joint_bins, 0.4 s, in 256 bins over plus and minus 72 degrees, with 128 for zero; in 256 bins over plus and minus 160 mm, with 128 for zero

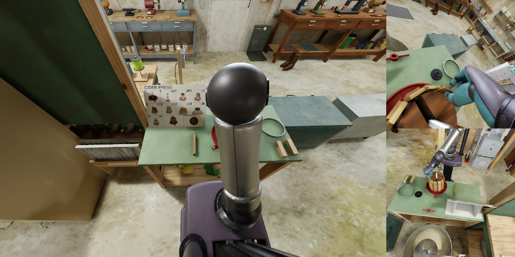R joints -29 25 -51 108 -14 32 58, 506 -174 235, -2 1 -100, 46 -89 -2, 1, tips 15 35 124, 16 56 125, 6 45 63, -10 43 56, -22 42 51. Torso joints 696. Base. Camera 15 152 772, 59 -2 -81, -3 -100 0

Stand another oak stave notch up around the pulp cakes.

128 128 128 128 128 128 128 17 128 126 128 127 132 128 128 127 130 128 126 130 128 127 129 128 128 128 128
